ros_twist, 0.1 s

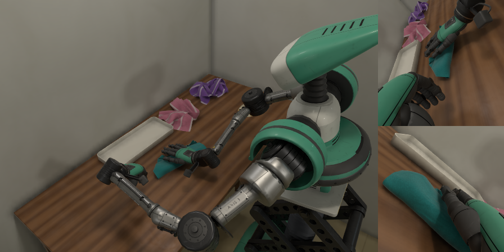R 502 112 762, 33 -6 -94, 93 -13 33, 28, tips 55 104 74, 27 143 97, 5 150 106, -17 145 97, -40 123 85. L 504 352 867, 2 -1 -100, -26 97 -1, 51, tips 14 -14 124, 21 -79 125, 4 -80 126, -13 -80 122, -28 -82 109. Base. Camera -70 814 1708, 46 -63 -62, -83 -56 -4

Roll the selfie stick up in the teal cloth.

right_twist: {linear: {x: -0.008, y: -0.002, z: -0.019}, angular: {x: 0.00, y: 0.00, z: 0.00}}
right_gripper: {position: 0.028}
right_thumb: {thumb_x: 0.000, thumb_y: 0.000, thumb_z: 0.000}
right_index: {index_x: 0.000, index_y: 0.000, index_z: 0.000}
right_middle: {middle_x: 0.000, middle_y: 0.000, middle_z: 0.000}
right_ring: {ring_x: 0.000, ring_y: 0.000, ring_z: 0.000}
right_little: {little_x: 0.000, little_y: 0.000, little_z: 0.000}
left_twist: {linear: {x: 0.000, y: 0.000, z: 0.000}, angular: {x: 0.00, y: 0.00, z: 0.00}}
left_gripper: {position: 0.051}
left_thumb: {thumb_x: 0.000, thumb_y: 0.000, thumb_z: 0.000}
left_index: {index_x: 0.000, index_y: 0.000, index_z: 0.000}
left_middle: {middle_x: 0.000, middle_y: 0.000, middle_z: 0.000}
left_ring: {ring_x: 0.000, ring_y: 0.000, ring_z: 0.000}
left_little: {little_x: 0.000, little_y: 0.000, little_z: 0.000}
cmd_vel: {linear: {x: 0.000, y: 0.000}, angular: {z: 0.00}}
